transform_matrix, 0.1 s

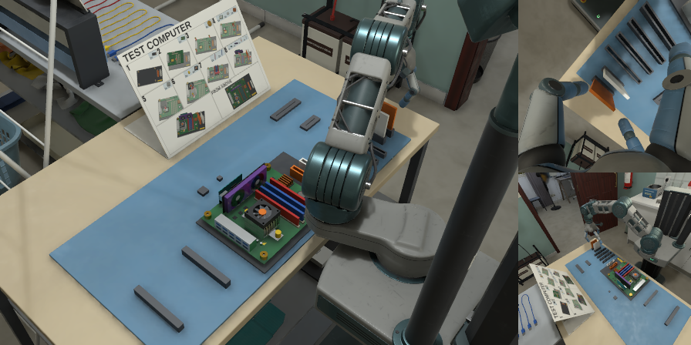R 368 -401 142, 0 1 -100, 100 -1 0, 80, tips 0 -50 157, 124 0 138, 0 50 157, -124 0 138. Base. Camera -167 724 1070, 46 -52 -72, -75 -66 1
matrix: 0.010 1.000 -0.001 0.368 1.000 -0.010 0.010 -0.401 0.010 -0.001 -1.000 0.142; gripper: 0.080; thumb: 0.000 -0.050 0.157; index: 0.124 0.000 0.138; middle: 0.000 0.050 0.157; ring: -0.124 0.000 0.138
base: 0.000 0.000 0.000

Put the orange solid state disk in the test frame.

matrix: 0.011 1.000 0.002 0.367 1.000 -0.011 0.001 -0.405 0.001 0.002 -1.000 0.136; index: 0.123 0.000 0.139
